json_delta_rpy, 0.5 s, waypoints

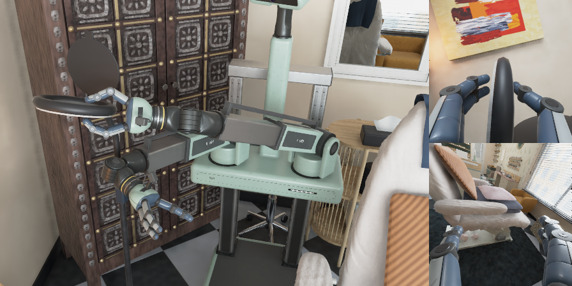R 666 -205 1092, 42 86 -29, 89 -33 32, 126, tips 0 -75 146, 12 74 147, -12 74 147. L 656 -411 1387, 43 -88 18, -32 4 95, 35, tips 0 26 145, 12 -26 147, -12 -26 147. Camera 1454 57 1772, -87 -17 -47, -21 98 3

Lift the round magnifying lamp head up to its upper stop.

{"right": {"position": {"x": 0.0, "y": 0.1, "z": 0.0}}, "left": {"position": {"x": -0.1, "y": 0.2, "z": 0.0}, "grip": 0.14, "thumb": {"thumb_x": 0.0, "thumb_y": -8.1, "thumb_z": 1.2}, "index": {"index_x": 0.0, "index_y": 8.6, "index_z": 0.2}, "middle": {"middle_x": 0.0, "middle_y": 8.6, "middle_z": 0.2}}}
